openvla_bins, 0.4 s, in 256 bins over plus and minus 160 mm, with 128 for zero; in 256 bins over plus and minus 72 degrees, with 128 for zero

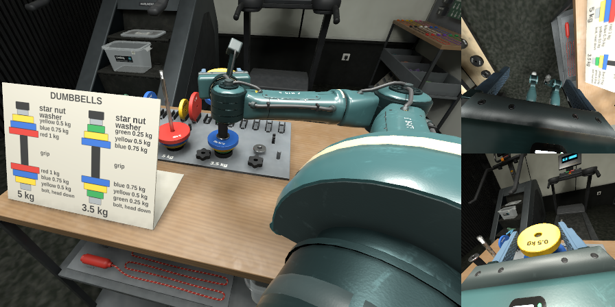R -23 -207 587, -9 -56 83, 100 -5 7, 79. L -508 51 195, 0 78 63, 66 -47 59, 110. Base. Head -49 39. Camera 479, 0 -78 -63

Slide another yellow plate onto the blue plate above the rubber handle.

128 135 135 128 128 128 161 128 128 128 128 128 128 255 128 128 128 128 128
